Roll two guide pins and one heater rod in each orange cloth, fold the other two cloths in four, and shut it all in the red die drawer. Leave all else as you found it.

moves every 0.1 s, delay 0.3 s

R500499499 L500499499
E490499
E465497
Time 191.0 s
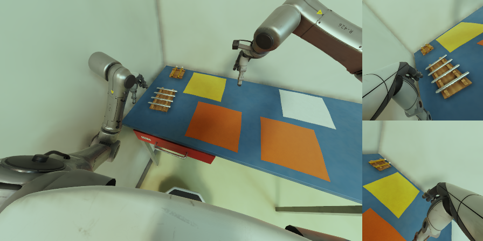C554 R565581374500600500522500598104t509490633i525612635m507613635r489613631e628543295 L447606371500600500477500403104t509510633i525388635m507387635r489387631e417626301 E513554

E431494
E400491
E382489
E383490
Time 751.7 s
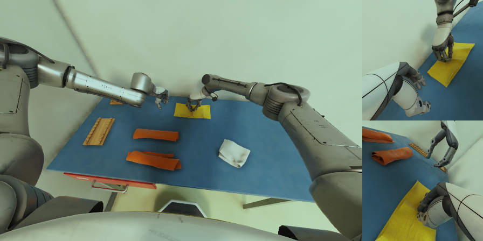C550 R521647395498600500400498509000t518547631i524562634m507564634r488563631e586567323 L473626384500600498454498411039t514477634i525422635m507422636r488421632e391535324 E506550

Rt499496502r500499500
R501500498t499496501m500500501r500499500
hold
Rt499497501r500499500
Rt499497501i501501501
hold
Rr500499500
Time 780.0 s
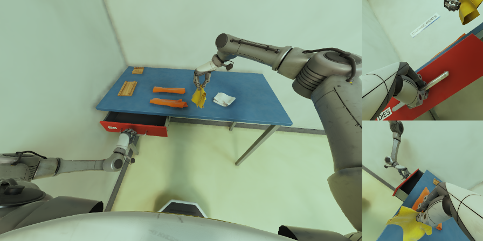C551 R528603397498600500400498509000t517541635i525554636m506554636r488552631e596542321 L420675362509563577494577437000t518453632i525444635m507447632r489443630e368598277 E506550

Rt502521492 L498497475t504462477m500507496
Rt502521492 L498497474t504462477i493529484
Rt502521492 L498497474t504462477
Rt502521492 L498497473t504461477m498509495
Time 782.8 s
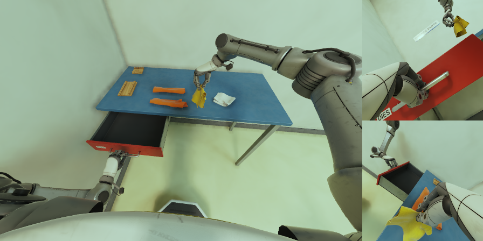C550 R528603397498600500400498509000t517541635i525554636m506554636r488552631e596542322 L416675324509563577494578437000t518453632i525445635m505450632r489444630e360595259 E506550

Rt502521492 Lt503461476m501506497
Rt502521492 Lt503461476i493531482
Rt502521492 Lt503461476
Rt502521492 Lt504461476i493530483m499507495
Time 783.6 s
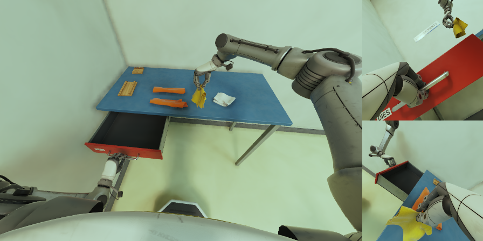C550 R528603397498600500400498509000t517541635i525554636m506554636r488552631e596542322 L416675322509563577494578437000t518453632i525445635m505450632r489444630e359595258 E506550

Rt502521492 L499498485t503461476
Rt502521492 L499498485t503461476i492530483m499507496
Rt502521492 L500498485t503461476r500503499
Rt502521492 L500498489t503461476i492531482
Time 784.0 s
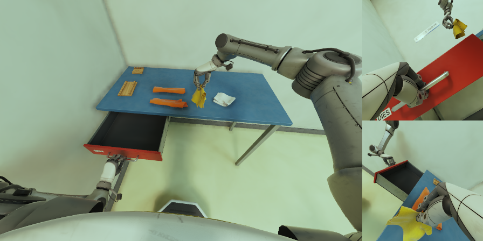C550 R528603397498600500400498509000t517541635i525554636m506554636r488552631e596542322 L415675318509563577494578437000t518453632i525445635m507450632r489445631e359595258 E506550

Rt502521492 Lt503461476
Rt502521492 Lt503460476
Rt502521492 Lt503460476
Rt502521492 Lt503461476
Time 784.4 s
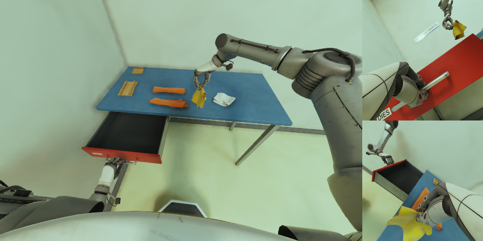C550 R528603397498600500400498509000t517541635i525554636m506554636r488552631e596542322 L415675315509563577494578437000t518453632i525445635m508450632r489445631e359595256 E506550

Rt502521492 Lt503460476
Rt502521492 L500498494t503460476
Rt502521492 L500498490t503460476
Rt502521492 L500498487t503460476
Rt502521492 L499498486t503460476
Rt502521492 L499498486t503460476
Rt502521492 L500498487t503461476
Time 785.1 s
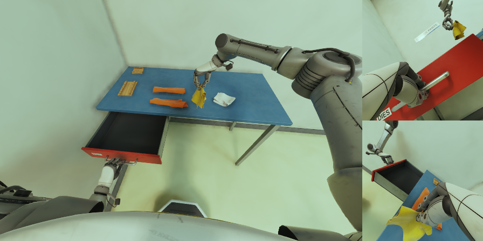C550 R528603397498600500400498509000t517541635i525554636m506554636r488552631e596542322 L415675314509563577494578437000t518454632i525445635m508450632r489445631e359595255 E506550

Rt502521492 L500498490t503460476
Rt502521492 Lt503460476
Rt502521492 Lt503460476i492532482
Rt502521492 Lt503460476
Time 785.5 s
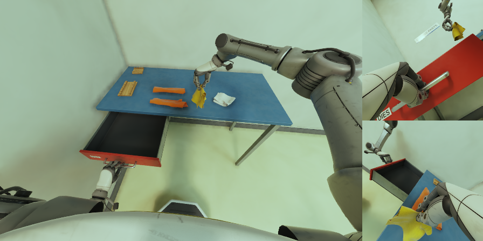C550 R528603397498600500400498509000t517541635i525554636m506554636r488552631e596542322 L414675309509563577494578437000t518454632i525445635m507451632r489446631e358595253 E506550

Rt502521492 Lt503460476
Rt502521492 L500498493t503460476i492533481
Rt502521492 L500498489t503460476
Rt502521492 L499498487t503460476
Rt502521492 L499498487t503460476
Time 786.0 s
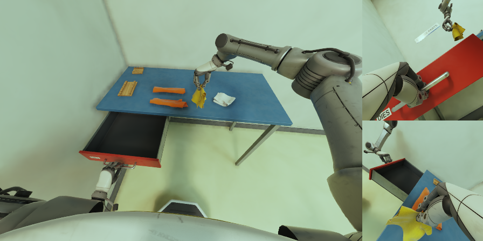C550 R528603397498600500400498509000t517541635i525554636m506554636r488552631e596542322 L414675309509563577494578437000t518454632i525445636m507451632r489446631e358595253 E506550

Rt502521492 L499498487t503460476
Rt502521492 L499498487t503460476
Rt502521492 L500498490t503460476
Rt502521492 Lt503460476
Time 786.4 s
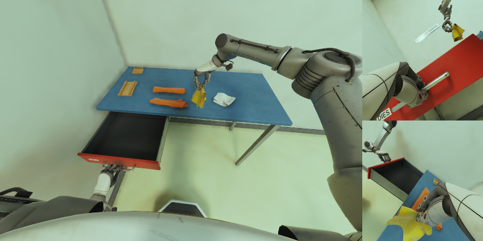C550 R528603397498600500400498509000t517541635i525554636m506554636r488552631e596542322 L414675305509563577494578437000t518454632i525445636m507451632r489446631e358595251 E506550

Rt502521492 Lt503460476
Rt502521492 Lt503460476i492533480
Rt502521492 Lt503460476
Rt502521492 Lt502465481i493529485m498506497
